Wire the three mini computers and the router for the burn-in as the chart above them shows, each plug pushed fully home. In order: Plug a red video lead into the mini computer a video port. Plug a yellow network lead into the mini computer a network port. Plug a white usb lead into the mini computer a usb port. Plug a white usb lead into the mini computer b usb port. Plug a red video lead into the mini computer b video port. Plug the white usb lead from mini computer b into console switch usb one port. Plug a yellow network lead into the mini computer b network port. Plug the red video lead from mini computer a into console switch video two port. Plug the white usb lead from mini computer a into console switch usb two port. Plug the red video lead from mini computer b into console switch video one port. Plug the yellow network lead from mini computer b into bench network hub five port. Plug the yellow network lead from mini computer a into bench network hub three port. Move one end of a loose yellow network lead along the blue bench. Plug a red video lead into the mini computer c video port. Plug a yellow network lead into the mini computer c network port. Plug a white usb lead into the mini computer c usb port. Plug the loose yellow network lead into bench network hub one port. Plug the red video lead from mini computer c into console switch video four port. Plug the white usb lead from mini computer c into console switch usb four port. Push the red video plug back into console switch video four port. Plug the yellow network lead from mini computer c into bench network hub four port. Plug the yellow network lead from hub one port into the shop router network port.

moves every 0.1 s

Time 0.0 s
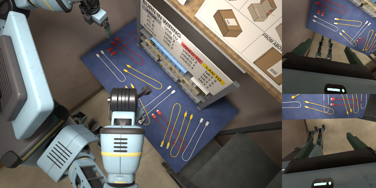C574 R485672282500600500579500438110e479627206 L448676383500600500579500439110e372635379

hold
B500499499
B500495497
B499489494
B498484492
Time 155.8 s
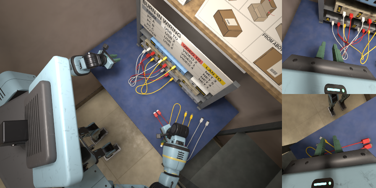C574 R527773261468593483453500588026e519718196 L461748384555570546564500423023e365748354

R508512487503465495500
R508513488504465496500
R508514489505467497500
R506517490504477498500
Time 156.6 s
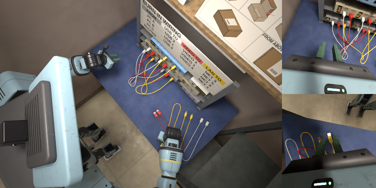C574 R531783254489597477410500544026e519718192 L461748384555570546564500423023e365748354

R500500500
R500502501500500500496
R501508505499497500500
R501514509499494500500
R501511508500495500500
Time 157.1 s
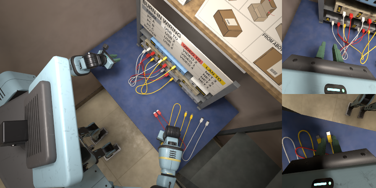C574 R532787256490596476408500540022e518720195 L461748384555570546564500423023e365748354

R501504504500497500500
hold
R500500500
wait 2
R500501500
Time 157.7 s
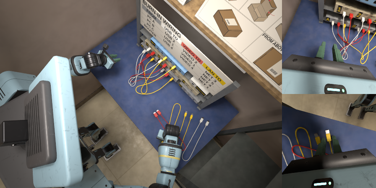C574 R532788257490596475407500538022e518720196 L461748384555570546564500423023e365748354

R500504500e501498500
R500506500
R500505500
R499506500
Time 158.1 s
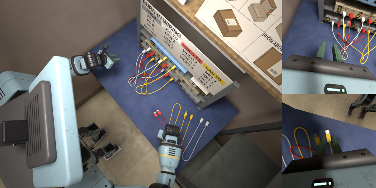C574 R532790257490596475407500538022e519720196 L461748384555570546564500423023e365748354

R500506500
hold
hold
hold
hold
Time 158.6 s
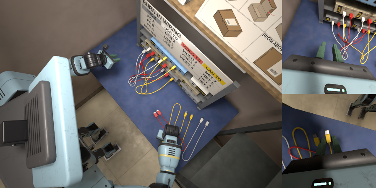C574 R532791257490596475407500538022e518721197 L461748384555570546564500423023e365748354

R500502500500500500497
hold
R500502500500500500497
hold
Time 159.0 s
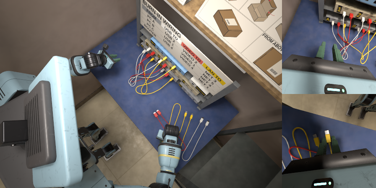C574 R532791257490596475407500538017e518721197 L461748384555570546564500423023e365748354

R501502500500500500497
hold
R500502500500500500497
hold
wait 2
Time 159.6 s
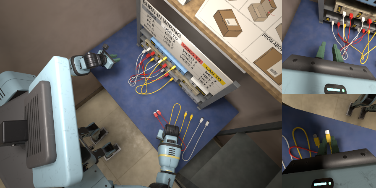C574 R532791257490596475407500538014e518721197 L461748384555570546564500423023e365748354

R497489503500502500493
R492477509500505500493
R483470523500514500493
R472473535499522501500
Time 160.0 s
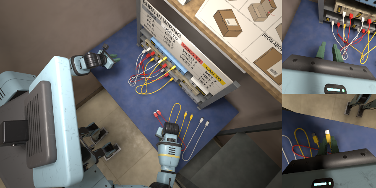C574 R528783261488596477412500547013e519720198 L461748384555570546564500423023e365748354

R466478543499525501500
R463485546499526501500e500503533
R462492547499526501500e499503535
R463496547499526501500e494508535
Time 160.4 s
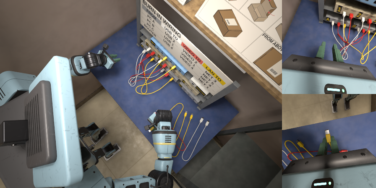C574 R513776280479596482435500576013e519722212 L461748384555570546564500423023e365748354

R462500547499526501500e488513535
R463502548500526500500
R462505548500526500500
R463507547500526501500
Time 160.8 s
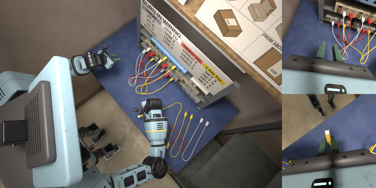C574 R496776300472596490469500595013e513727228 L461748384555570546564500423023e365748354

R464509547500525501500
R464513546500525501500
R465518545500524500500
R468522542500523500500
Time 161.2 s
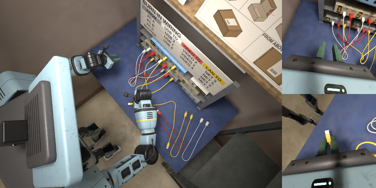C574 R481782320469595501505501600013e502733242 L461748384555570546564500423023e365748354

R476523530501515500500
R486522517501506500513
R495514507
hold
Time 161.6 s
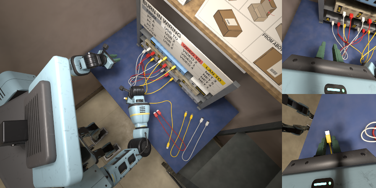C574 R473790329469595506519500598026e495736248 L461748384555570546564500423023e365748354

hold
hold
R500495500500501500500
R500489500
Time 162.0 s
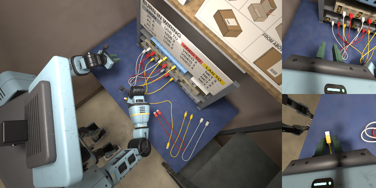C574 R473789329469595506519500598026e495736248 L461748384555570546564500423023e365748354

R501484500
R501483500
R500489501
hold
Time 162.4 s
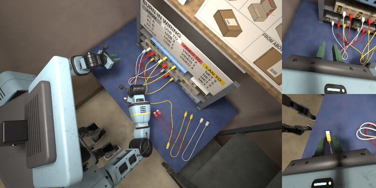C574 R474783329469595506520500598026e497734248 L461748384555570546564500423023e365748354

R499500500
hold
R499499499500500500504
R496493497
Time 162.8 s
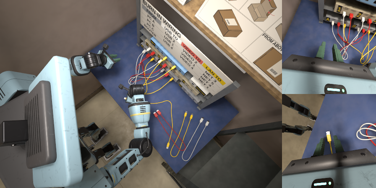C574 R473782329469595506520500598030e497734248 L461748384555570546564500423023e365748354

R494485494
R495473496
R499467500
R504471504
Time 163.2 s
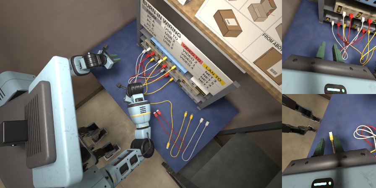C574 R472771328469595507520500598030e499732248 L461748384555570546564500423023e365748354

R506480506
R505490504
hold
R500500500
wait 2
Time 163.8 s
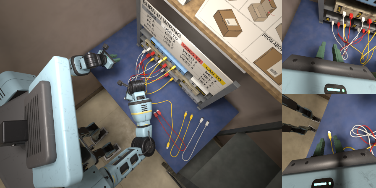C574 R473767329469595506520500598030e500729250 L461748384555570546564500423023e365748354

R503501499500501501500
R510502496501503503500
R520503492501508505500e512500483
R530504488502512507500e516500475
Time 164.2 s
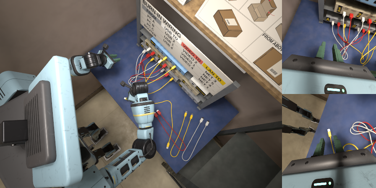C574 R478768328466594509525500597030e502730246 L461748384555570546564500423023e365748354

R539503484503515508500e518501467
R547502480504518509500e518501461
R552500477504521509500e518499457
R556497473505522509500e517497454
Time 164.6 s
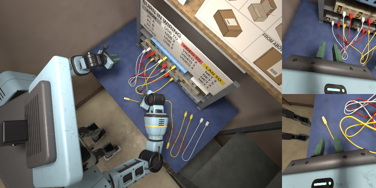C574 R494769321459589521546500589030e510730230 L461748384555570546564500423023e365748354

R555494471505521508500e514495454
R553491471506520506500e512493457
R547490474505517504500e509492462
R538491477504514503500e506493469
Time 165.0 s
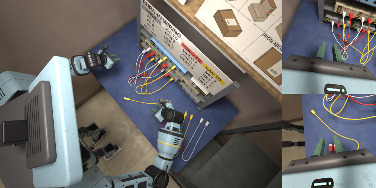C574 R519766308459581542572500569030e515727212 L461748384555570546564500423023e365748354

R527493483503510502500e504494478
R516495490502506501500
R507498497
hold
